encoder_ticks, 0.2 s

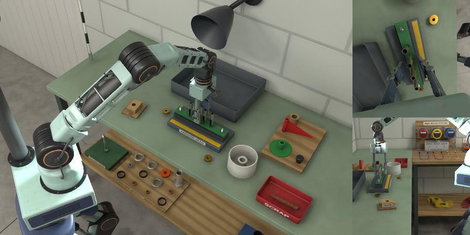R joints 4 48 26 80 -23 56 -91, 603 124 898, 0 0 -100, -88 -47 0, 48. Torso joints 354. Base. Camera 45 -849 2025, 29 64 -71, 91 -42 -1
2094,2600,2344,2959,1786,2691,1012,48,354,0,0,2048

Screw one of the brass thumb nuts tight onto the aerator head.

2102,2558,2358,2943,1805,2747,1004,48,354,0,0,2048
